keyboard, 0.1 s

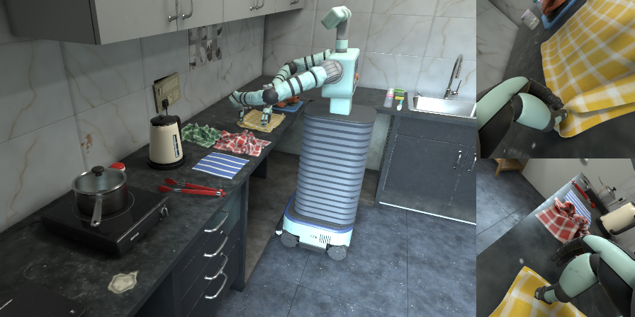R 185 725 1918, 0 100 -1, -48 -1 -88, 47, tips 12 10 105, 18 69 106, 4 69 106. L 33 755 2006, 0 100 0, -15 0 -99, 0, tips 17 -38 102, 19 -48 105, 4 -47 104. Base. Camera 1597, 1 45 89, 100 -2 0

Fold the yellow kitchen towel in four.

R> d2 w4 z2
